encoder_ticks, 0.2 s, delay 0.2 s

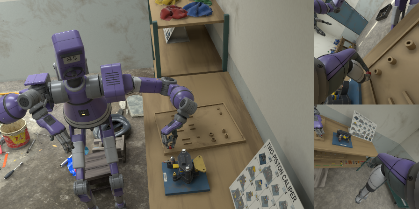R joints 130 42 -65 111 -88 81 -156, 481 -54 1089, 0 1 -100, 67 74 1, 96, tips 15 -12 123, 21 106 124, 4 106 125, -13 107 122. L joints -12 60 52 108 112 -84 -97, 340 419 858, 34 -3 -94, -6 100 -5, 1, tips 14 -34 124, 16 -57 125, 6 -44 69, -10 -41 61. Torso joints 344. Base. Camera 1687 238 2014, -83 8 -55, 15 99 -7
3527,2528,1306,3314,1044,2973,277,96,15,-12,123,21,106,124,4,106,125,-13,107,122,1917,2736,2642,3282,3323,1095,947,1,14,-34,124,16,-57,125,6,-44,69,-10,-41,61,344,0,0,2048

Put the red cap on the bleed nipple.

3527,2528,1306,3314,1044,2973,277,96,15,-12,123,21,106,124,4,106,125,-13,107,122,1919,2740,2653,3285,3328,1086,957,0,15,-39,123,17,-52,124,6,-44,67,-10,-42,59,344,0,0,2048
